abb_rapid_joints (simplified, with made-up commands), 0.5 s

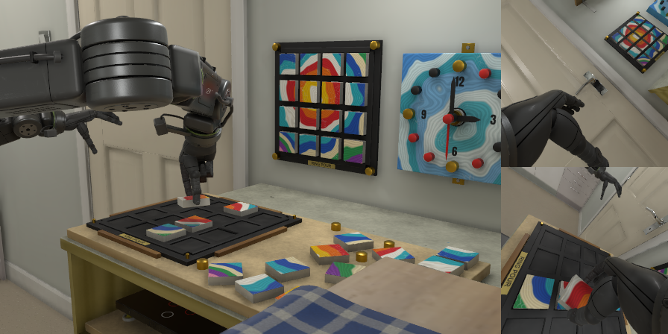R joints 105 53 -111 106 111 -53 -32, 484 -162 89, -3 -13 -99, 24 96 -14, 31, tips 13 8 104, 12 66 105, 5 38 53, -8 36 47, -18 35 43. L joints -21 53 22 128 21 -32 37, 499 379 130, 71 0 -71, -71 0 -71, 81, tips 13 10 103, 18 -89 104, 3 -90 105, -11 -90 102, -24 -88 86. Torso joints 628. Base. Camera 68 -1014 344, 52 83 -21, 84 -54 -1
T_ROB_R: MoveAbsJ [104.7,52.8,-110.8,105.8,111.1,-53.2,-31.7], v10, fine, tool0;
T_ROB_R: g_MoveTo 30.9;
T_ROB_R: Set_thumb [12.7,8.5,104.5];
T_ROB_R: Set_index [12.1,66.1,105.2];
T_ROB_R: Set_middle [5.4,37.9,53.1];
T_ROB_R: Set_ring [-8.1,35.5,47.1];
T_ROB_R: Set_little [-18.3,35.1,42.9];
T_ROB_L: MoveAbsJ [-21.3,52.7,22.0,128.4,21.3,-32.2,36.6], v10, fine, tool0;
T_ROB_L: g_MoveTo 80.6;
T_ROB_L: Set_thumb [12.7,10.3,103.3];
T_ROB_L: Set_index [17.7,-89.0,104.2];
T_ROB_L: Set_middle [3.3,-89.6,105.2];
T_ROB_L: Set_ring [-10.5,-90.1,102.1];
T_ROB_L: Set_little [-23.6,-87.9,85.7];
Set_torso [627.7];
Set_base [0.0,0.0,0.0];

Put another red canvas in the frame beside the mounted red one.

T_ROB_R: MoveAbsJ [94.6,43.0,-103.8,98.3,124.3,-57.4,-61.9], v150, fine, tool0;
T_ROB_R: g_MoveTo 15.8;
T_ROB_R: Set_thumb [13.2,21.7,103.4];
T_ROB_R: Set_index [13.6,52.7,103.2];
T_ROB_R: Set_ring [-8.1,35.6,47.0];
T_ROB_R: Set_little [-18.1,35.2,42.9];
T_ROB_L: MoveAbsJ [-21.3,53.2,22.5,128.8,21.8,-32.7,36.8], v10, fine, tool0;
Set_torso [623.6];
